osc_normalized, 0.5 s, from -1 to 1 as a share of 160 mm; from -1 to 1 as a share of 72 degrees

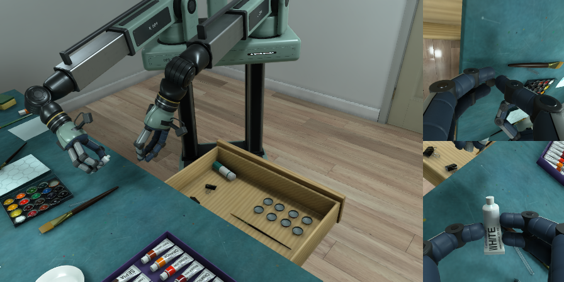R 655 -362 179, 40 64 -66, 91 -16 39, 16, tips 0 -18 129, 12 14 131, -12 16 130. L 641 -247 199, 16 -48 -86, 76 -50 42, 2, tips 0 11 146, 12 -6 146, -12 -11 146. Camera 1404 -72 734, -83 1 -55, 5 100 -5

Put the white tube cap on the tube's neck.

[0.000, 0.000, 0.000, 0.000, 0.000, 0.000, 0.99, 0.000, 0.000, 0.000, 0.000, 0.000, 0.000, 0.000, 0.000, 0.000, -0.041, -0.106, 0.145, -0.258, 0.038, 0.051, 1.00, 0.000, 0.000, 0.000, 0.000, 0.007, -0.003, 0.000, 0.007, 0.000]
